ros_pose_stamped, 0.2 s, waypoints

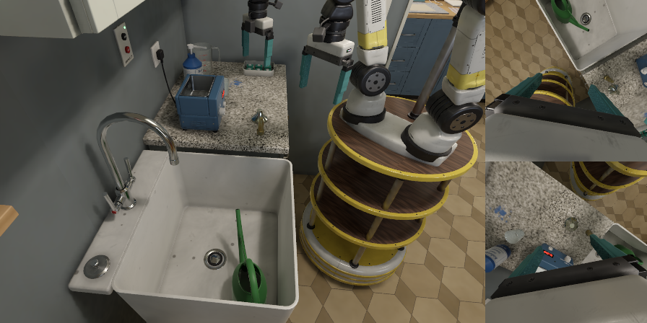R 423 -447 617, 0 0 -100, 0 100 0, 110. L 506 -85 658, 0 0 -100, 0 -100 0, 110. Camera 1134 330 1044, -47 -57 -67, -77 64 1
right_pose: {position: {x: 0.4230, y: -0.4471, z: 0.6175}, orientation: {x: 0.000, y: -1.000, z: -0.001, w: 0.001}}
right_gripper: {position: 0.1100}
left_pose: {position: {x: 0.5060, y: -0.0853, z: 0.6581}, orientation: {x: -1.000, y: 0.000, z: 0.000, w: 0.000}}
left_gripper: {position: 0.1100}

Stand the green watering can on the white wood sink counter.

right_pose: {position: {x: 0.4226, y: -0.4471, z: 0.6175}, orientation: {x: 0.000, y: -1.000, z: -0.001, w: 0.001}}
left_pose: {position: {x: 0.5057, y: -0.0854, z: 0.6584}, orientation: {x: -1.000, y: 0.000, z: 0.000, w: 0.000}}
